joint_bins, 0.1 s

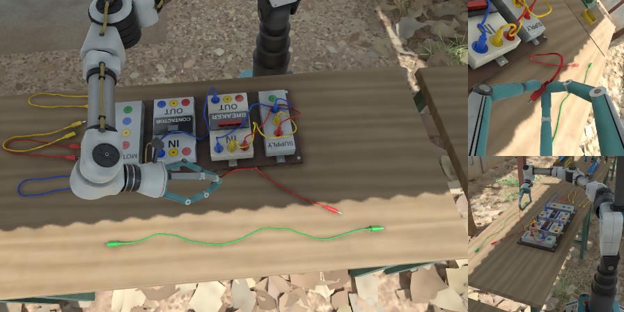R joints 100 66 -97 56 148 -92 -19, 606 -440 125, 10 82 -56, 97 3 22, 6, tips 0 -15 199, 6 3 198, -5 3 198. Torso joints 278. Base. Camera 905 -487 876, -42 14 -90, 34 94 -2

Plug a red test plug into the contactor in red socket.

123 137 131 133 134 120 126 0 128 129 128 127 127 128 128 128 128 128 128 128 128
